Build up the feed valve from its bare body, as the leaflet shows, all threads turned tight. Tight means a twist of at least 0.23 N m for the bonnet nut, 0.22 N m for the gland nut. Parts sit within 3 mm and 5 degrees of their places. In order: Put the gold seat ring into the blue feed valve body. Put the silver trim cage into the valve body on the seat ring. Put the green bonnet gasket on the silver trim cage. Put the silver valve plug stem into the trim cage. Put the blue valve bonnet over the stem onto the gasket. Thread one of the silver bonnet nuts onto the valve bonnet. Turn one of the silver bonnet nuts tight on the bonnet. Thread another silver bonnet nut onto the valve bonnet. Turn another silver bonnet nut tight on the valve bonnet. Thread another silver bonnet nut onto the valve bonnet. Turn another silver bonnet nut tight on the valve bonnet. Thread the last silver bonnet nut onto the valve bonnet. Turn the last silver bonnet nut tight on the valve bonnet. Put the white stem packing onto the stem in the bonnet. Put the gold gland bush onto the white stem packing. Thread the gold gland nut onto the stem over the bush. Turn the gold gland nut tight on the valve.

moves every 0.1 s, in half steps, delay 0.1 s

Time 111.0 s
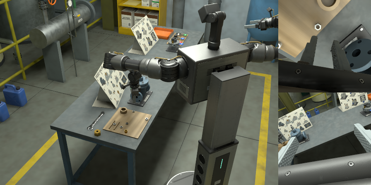C534 R683682734421529554558504582110e748689636 L486808683496600505482495598030e456705641

L498534493496488496500e506516502
L500522497
hold
L500502500500500500500
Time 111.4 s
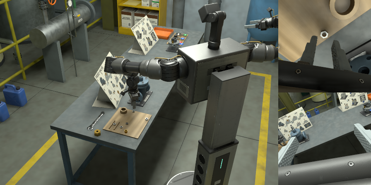C534 R683683734421529554558505582110e748688636 L486817680500600500472500596030e457710641

hold
hold
L500524500
L500546500
L500550497
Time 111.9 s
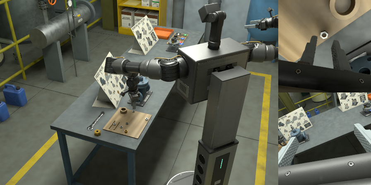C534 R683683734421529554558504582110e748688636 L486819680500600500472500596030e458712641

L500536500
L500520500
hold
hold
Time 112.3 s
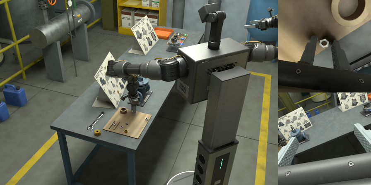C534 R683683734421529554558504582110e748688636 L486827680500600500472500596030e460717641

hold
L500500500500500500470
hold
hold
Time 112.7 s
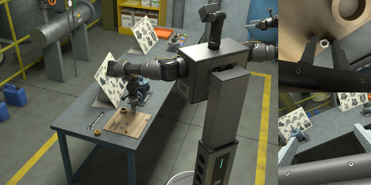C534 R683683734421529554558505582110e748688636 L486827680500600500472500596026e460717641

hold
hold
hold
L497472503500492500500
L495444509500484500500
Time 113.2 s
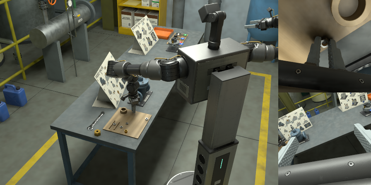C534 R683683734421529554558505582110e748688636 L486827680500600500472500596016e460717641

L485422526500468500500
L476414543500454500500e492446509
L471410557500442500500
L473414567500436500500
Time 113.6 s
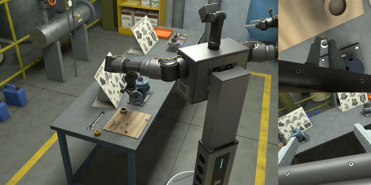C534 R683682734421529554558504582110e748688636 L482810687500600501447499585016e457709641

L478420574499432501500
L482422578499428501500
L492428578500428500500e536458553
L500430585500424500500e551442563
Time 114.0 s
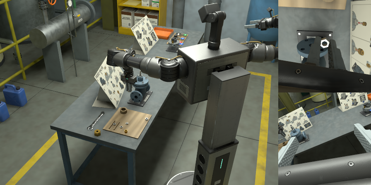C534 R683683734421529554558504582110e748688636 L478793702500600500412500548016e461701648

L510432589500424500500e562446568
L520436589500426500500e572456569
L532444590501428501500e582466570
L541454590501432501500e601480570
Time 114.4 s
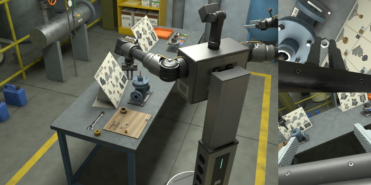C534 R683683734421529554558504582110e748688636 L480779721500600500400500495016e473690662

L551472585501440501500e611500571
Re500498500 L559488579500446500500e630522570
L549512554500460500500
L533526532501474501500
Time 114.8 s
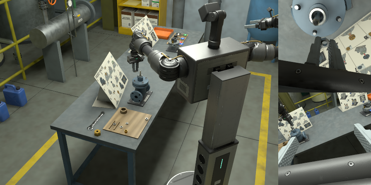C534 R683683734421529554558504582110e748688635 L491775738501600500411500455016e496689677

L512526513501486501500
L502522504500494500500
L497512500500496500500
hold
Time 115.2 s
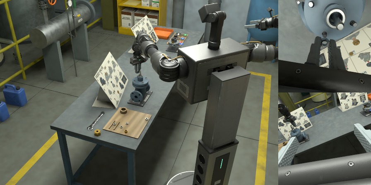C534 R683683734421529554558504582110e748688636 L494779741500600500416500446016e508696681

hold
L501516499
L499530499
L499532499
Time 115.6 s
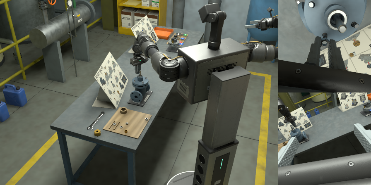C534 R683683734421529554558505582110e748688635 L495782740500600500416500446016e509697681

L500524500
L500520500
L500518500
hold
